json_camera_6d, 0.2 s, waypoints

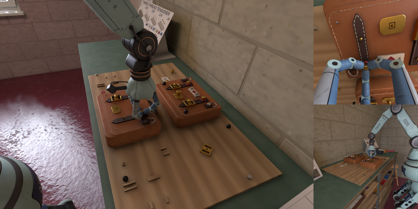R -51 32 638, -3 78 63, 29 -60 75, 9, tips 0 -13 132, 11 6 132, -11 6 132. Base. Camera 503, 3 -78 -63
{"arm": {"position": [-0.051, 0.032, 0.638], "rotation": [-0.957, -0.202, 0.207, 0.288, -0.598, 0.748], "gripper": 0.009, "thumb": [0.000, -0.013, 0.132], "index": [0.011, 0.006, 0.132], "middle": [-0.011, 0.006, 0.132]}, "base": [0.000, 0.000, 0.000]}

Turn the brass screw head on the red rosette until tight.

{"arm": {"position": [-0.052, 0.031, 0.637], "rotation": [-0.412, -0.585, 0.699, 0.911, -0.244, 0.333], "gripper": 0.000, "thumb": [0.000, -0.003, 0.125], "index": [-0.002, -0.001, 0.121], "middle": [0.003, -0.002, 0.121]}, "base": [0.000, 0.000, 0.000]}
